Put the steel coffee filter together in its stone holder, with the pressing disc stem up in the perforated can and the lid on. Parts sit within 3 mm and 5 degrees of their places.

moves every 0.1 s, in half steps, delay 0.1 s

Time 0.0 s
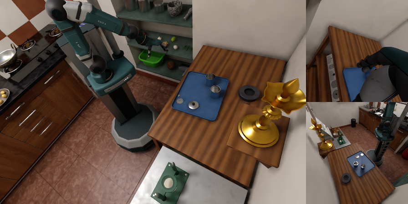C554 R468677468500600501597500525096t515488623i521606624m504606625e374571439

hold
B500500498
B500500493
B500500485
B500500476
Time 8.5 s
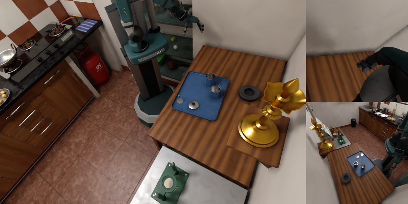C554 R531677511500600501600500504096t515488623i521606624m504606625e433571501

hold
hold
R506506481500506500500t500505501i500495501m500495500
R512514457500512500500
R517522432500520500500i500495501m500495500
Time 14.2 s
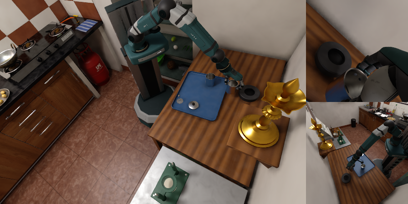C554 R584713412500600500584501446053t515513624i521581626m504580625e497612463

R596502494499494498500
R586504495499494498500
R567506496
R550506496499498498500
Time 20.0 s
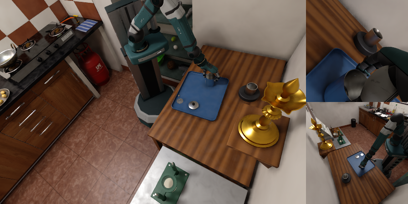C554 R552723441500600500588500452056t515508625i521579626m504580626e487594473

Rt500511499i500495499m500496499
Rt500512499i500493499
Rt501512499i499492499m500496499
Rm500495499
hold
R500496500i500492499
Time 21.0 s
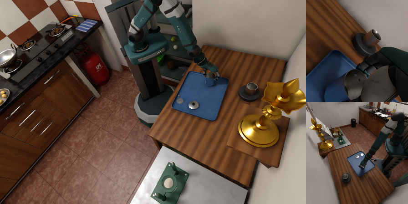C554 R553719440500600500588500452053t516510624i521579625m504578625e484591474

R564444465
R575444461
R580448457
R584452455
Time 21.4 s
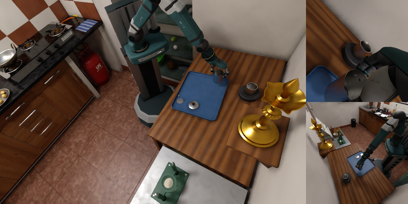C554 R565708434500600500588500452053t516510624i521579625m504578625e485592474

R585458453
R587464452
R589472451
R591480453
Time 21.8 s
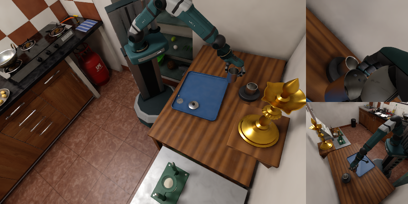C554 R583699424499600500588501452053t516510624i521579625m504578625e491599471

R587488454
R580496457
R564502465
R546504474
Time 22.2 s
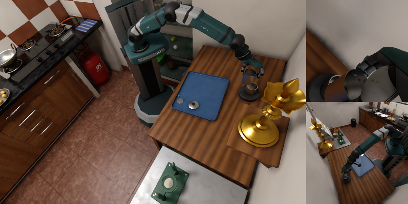C554 R602696414499600500588501452053t516510624i521579625m504578625e501616465

R523502487
R507500495t499511499
hold
R500498500499500498500
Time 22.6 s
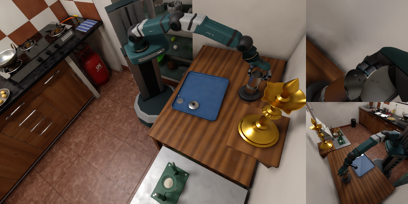C554 R608697410499600500588501452053t516510624i521579625m504578625e505625463

hold
hold
R498510501
R500520500
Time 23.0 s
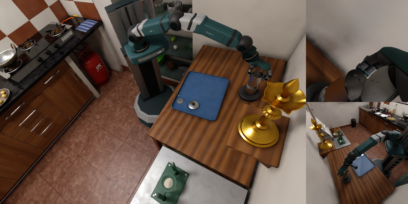C554 R608697410500600500588500452053t514510624i521578625m504578625e505625463

R500528500
R500528500
R498526501
R500520500t501512499
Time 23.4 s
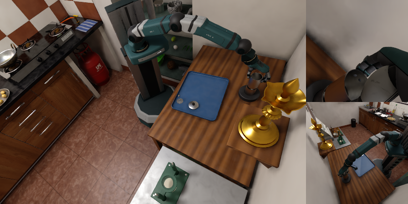C554 R608702410500600500588500452053t514510624i521578625m504578625e506627463

hold
hold
hold
hold
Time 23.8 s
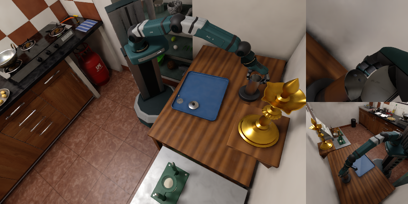C554 R608705410500600500588500452053t515510624i521578625m504578625e506628462

R498502501t501506500i500496500m500498500
Rt499500500i500499500m500499500
R500500500t500498500i500502500m500502500
R500494500t500496500i500504500m500504500
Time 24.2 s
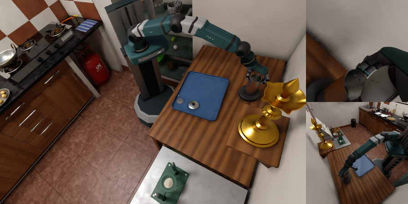C554 R608705410500600500588500452055t515509624i521579625m504579625e506628462

R500478500t500490500i500513500m500513500
R499460498t500488500i500514500m500514500
R499452498t500494500i500510500
R498456501m500504500
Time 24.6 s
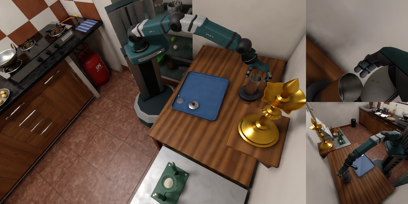C554 R608698410500600500588500452080t515498624i521593626m504592625e505625463

R500472500
R500490500
R500500500
hold
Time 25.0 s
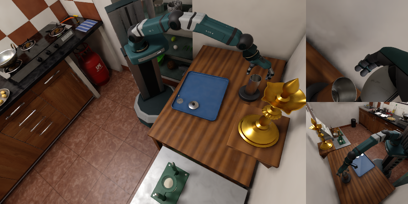C554 R608694410500600500588500452079t515500624i521594626m504593625e505624463

hold
Rt501499500i499501500m500494499
Rt500495500i497506500m500477492
Rt500491500i495509499m501456471
Rt500490499i495510498m502458455
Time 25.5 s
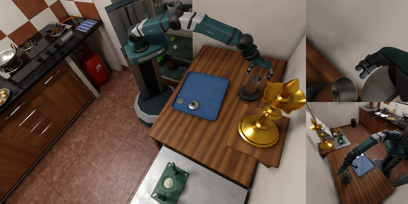C554 R608694410500600500588500452074t515495624i519600625m505569616e505624463

Rm502475459
Rm500492476
Rm501499492
Rt500499500m500499497
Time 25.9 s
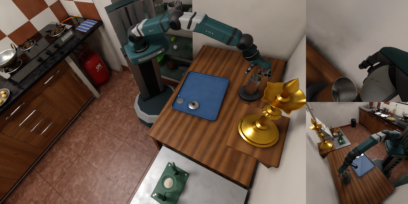C554 R608694410500600500588500452071t515488623i516606624m506544576e505624463

R496498500t500505501i499490502
R478494500500502500500t500511501i499483501m500500499
R455488500500504500500t500513501i500484501
R425484500500506500500t500512501i500489500
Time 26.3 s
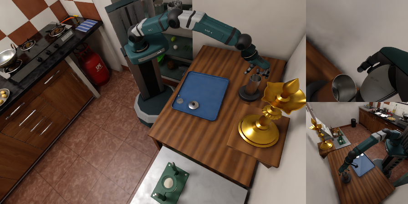C554 R605694410500600500587500451059t515494624i515593625m506543574e504621463

R404484500500508500500i500488500
R395490499501508502500i500487500
R393496500501508502500t500501498i500488500
R392504498501510502500t500506499i500489500
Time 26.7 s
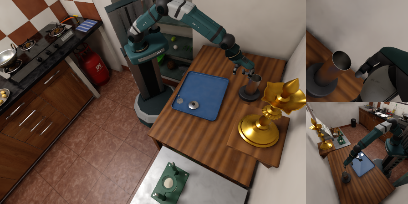C554 R582691411501600499584499445041t515504625i515576625m506544574e489599467

R390508499501510502500t500509499i500495500
R392516498501510502500t500510500i500495500
R394524497501512502500t500511500i500498500
R396530497501512502500t500511500
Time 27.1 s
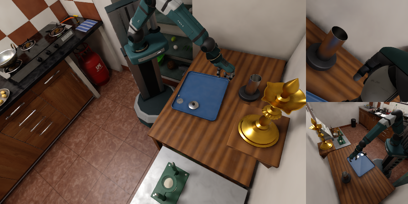C554 R562694411501600499580499440029t515513624i515571625m506544574e480591469

R396532497501512502500t500501500i500497500
R397532498501512502500t501503499i501493499m500500498
R397534498501514502500t500501500i500498500m501500500
R396534497501516502500t500507499i500496499m500500499
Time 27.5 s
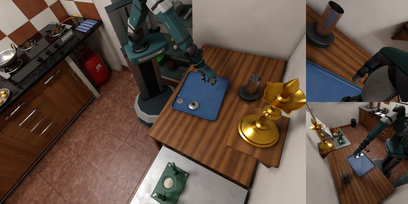C554 R537702412501600500573499432020t515520624i516566625m506544573e469584470

R396534497501516502500t499504500i499504500m500500501
R396534497501516502500t500503500
R396534497500518500500
R396534497500518500500
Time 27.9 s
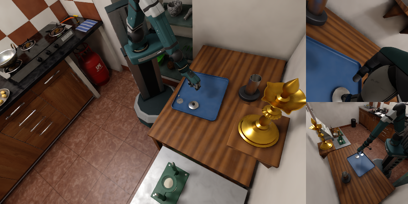C554 R515709412501600500564499423017t515524624i515569625m506544574e463582468

R401532497501518502500
R418526497501516502500
R439520497500512500500
R464512496
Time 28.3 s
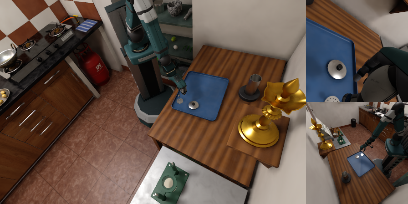C554 R498715412501600500554499416017t515524624i515569625m506544574e459582465

R484504497501502502500
hold
hold
hold
hold
